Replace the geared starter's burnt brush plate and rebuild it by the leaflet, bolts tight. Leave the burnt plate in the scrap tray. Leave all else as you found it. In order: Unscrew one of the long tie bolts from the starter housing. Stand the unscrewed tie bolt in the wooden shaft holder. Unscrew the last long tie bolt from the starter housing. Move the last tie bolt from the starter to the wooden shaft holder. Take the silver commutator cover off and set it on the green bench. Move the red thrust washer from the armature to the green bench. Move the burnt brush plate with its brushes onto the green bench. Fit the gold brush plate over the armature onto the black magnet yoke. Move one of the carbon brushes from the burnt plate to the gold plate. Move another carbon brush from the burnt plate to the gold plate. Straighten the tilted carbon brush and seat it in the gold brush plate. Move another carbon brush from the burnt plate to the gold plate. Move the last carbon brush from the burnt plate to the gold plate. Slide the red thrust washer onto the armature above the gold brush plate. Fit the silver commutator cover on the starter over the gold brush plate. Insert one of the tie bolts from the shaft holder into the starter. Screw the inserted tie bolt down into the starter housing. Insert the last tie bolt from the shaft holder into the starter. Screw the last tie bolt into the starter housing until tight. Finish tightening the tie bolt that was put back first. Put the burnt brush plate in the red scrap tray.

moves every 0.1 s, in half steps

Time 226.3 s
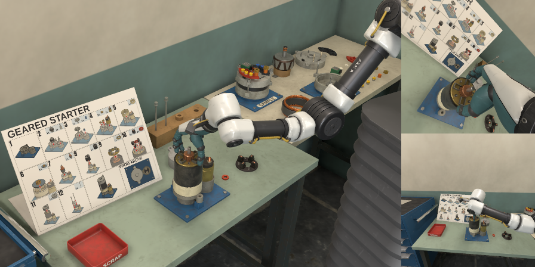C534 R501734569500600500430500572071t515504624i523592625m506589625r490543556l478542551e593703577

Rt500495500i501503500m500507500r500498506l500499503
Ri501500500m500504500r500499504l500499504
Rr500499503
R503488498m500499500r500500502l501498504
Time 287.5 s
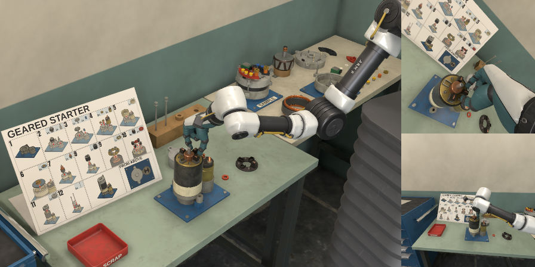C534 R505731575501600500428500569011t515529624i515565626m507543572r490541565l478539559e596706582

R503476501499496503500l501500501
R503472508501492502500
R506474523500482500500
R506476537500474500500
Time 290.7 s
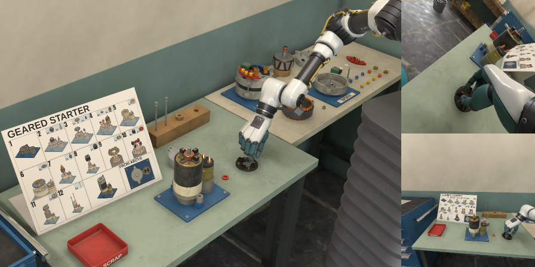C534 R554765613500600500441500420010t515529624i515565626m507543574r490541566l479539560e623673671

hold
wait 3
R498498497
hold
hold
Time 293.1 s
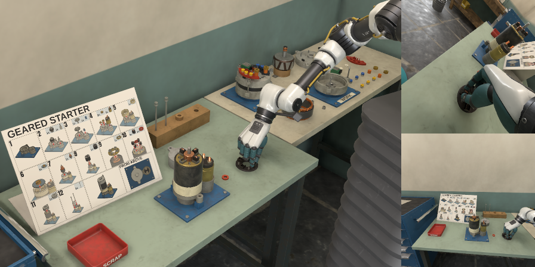C534 R554769613500600500440500420000t515535625i516557627m507543574r490541566l479539560e626680668

R501498497t500504498i501494497m500500498r500500498l500500498
Rm500500497r500500497
Ri501496499m500500497l500500497
Rm500500497r500500497
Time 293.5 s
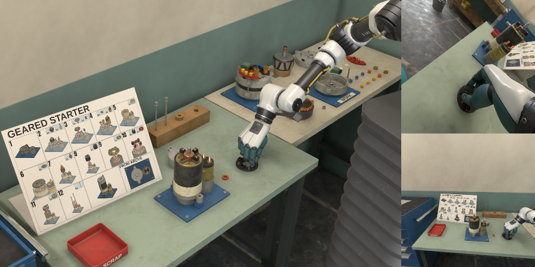C534 R554769613500600500440500420000t515534624i516556626m507543571r490540564l479539557e626680668

hold
Rt501504499m500500498r500501498l500501498
hold
hold
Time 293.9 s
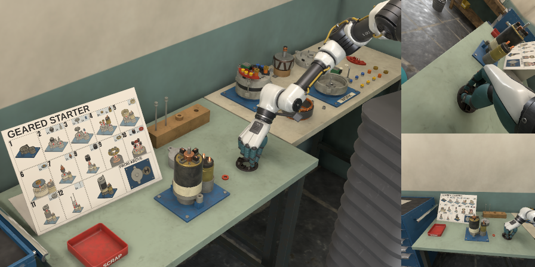C534 R554769613500600500440500420000t515535624i516556626m507543569r490541561l478540555e626680668

hold
R499484498
R499474498500502500500
R494472495500510500500
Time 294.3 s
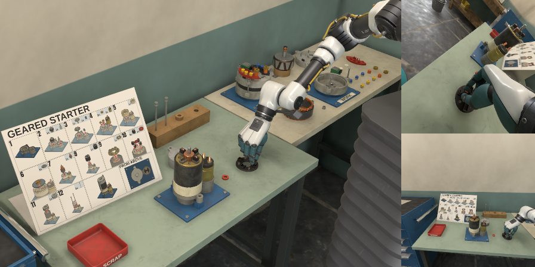C534 R553766613500600500439500421000t515535624i516556626m507543568r490541561l479540555e625677669

R487476492500520500500
R474476487500528500500
R461474483500534500500
R448466477500536500500
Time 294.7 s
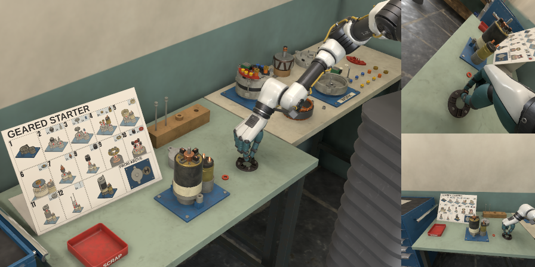C534 R547762610500600500424500435000t515535624i516556626m507543568r490541561l479540555e625680668

R440460476501538502500
R434452475501538502500
R431446474500538500500
R430438473500536500500
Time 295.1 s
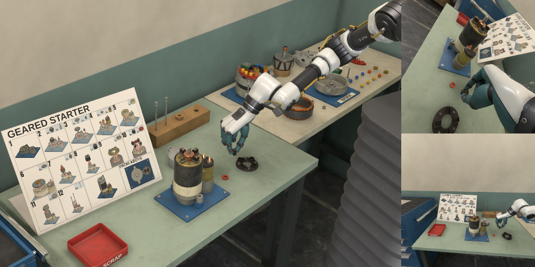C534 R534752606500600499410500457000t515535624i516556626m507543568r490541561l479540555e622688662

R432434472502536499500
R431426470502538499500
R434424470500538500500
R439422467501536502500
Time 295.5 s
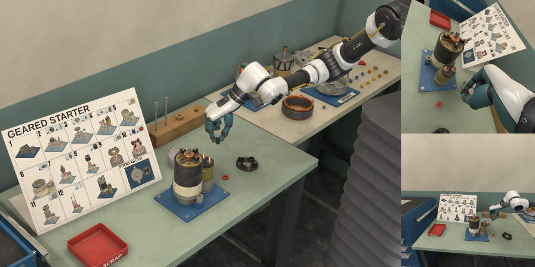C534 R520738600500600499402500482000t515535624i516556626m507543568r490541561l479540555e613697650

R443422466501536502500
R448422463500536500500
R450424459502538499500
R455430456502538499500
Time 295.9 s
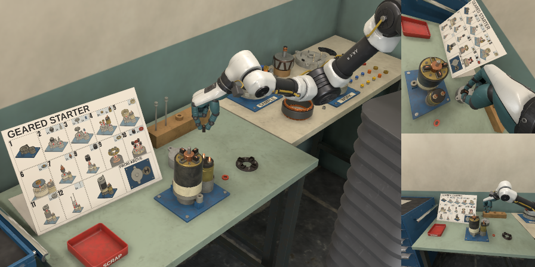C534 R509722593500600499400500509000t515535624i516556626m507543568r490541561l479540555e601705628

R459436451503536501500
R465448446503536501500
R469456441500538500500
R474470438500538500500
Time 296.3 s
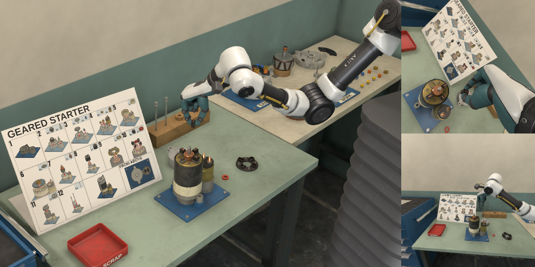C534 R502713582500600499406501534000t515535624i516556626m507543568r490541561l479540555e591705600

R477482435501536502500
R481502433501536502500
R483518436501536502500
R487536446500532500500
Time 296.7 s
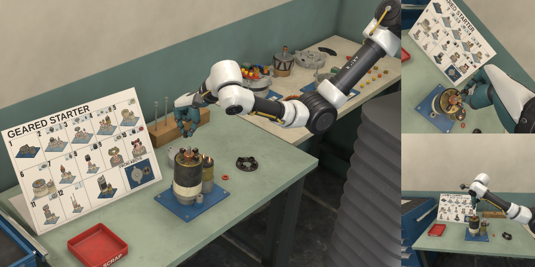C534 R497715569500600500418500557000t515535624i516556626m507543568r490541561l479540555e587700579

R492548460500526500500t502504499r500500499
R499552477500518500500
R502546489501512502500
R502536496
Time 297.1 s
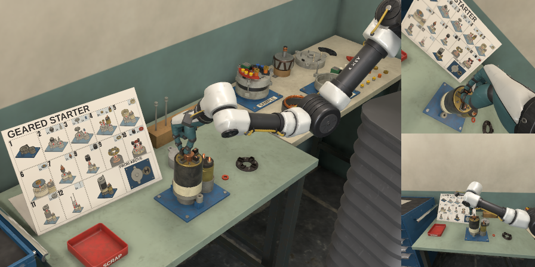C534 R496725564500600500425500567000t516534624i516556626m507543568r490541560l478540555e588698573

R502524499
R502510499
hold
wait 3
R506496501
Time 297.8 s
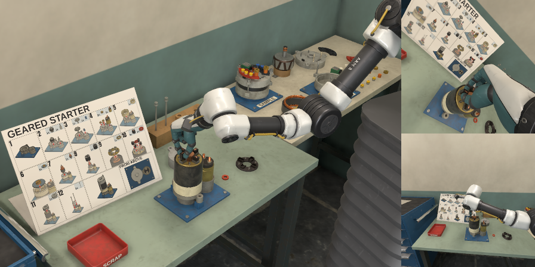C534 R496728564500600500425500567000t516534624i516556626m507543568r490541560l478540555e589699574

hold
R506496501
hold
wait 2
R503496501
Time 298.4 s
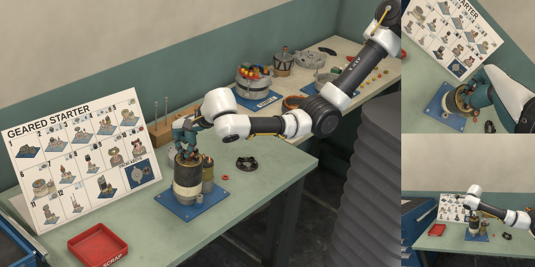C534 R497728565500600500425500567000t516534624i516556626m507543568r490541560l478540555e589699574

R502498503500498500500
R502500503500496500500
R502502503500496500500t499504499
R503502501
